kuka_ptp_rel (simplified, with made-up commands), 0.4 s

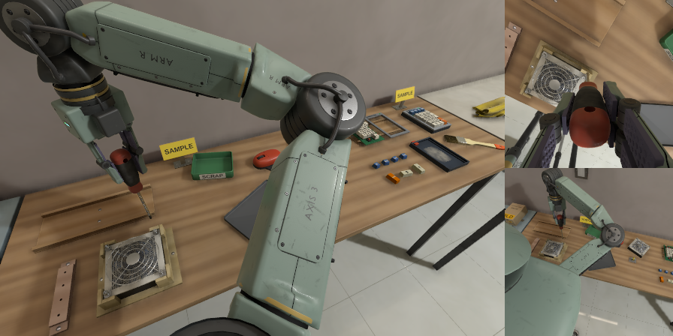R joints 47 109 -63 109 -62 107 39, 617 89 230, 0 0 -100, 54 -84 0, 31. Torso joints 606. Base. Head -20 44. Camera 234 -28 539, 68 -25 -70, -34 -94 0

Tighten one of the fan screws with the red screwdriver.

PTP_REL {A1 0.86, A2 -0.16, A3 0.69, A4 1.28, A5 0.39, A6 -0.19, A7 -43.38}
GRIP(21.5)
SET_torso({t1 1.4})
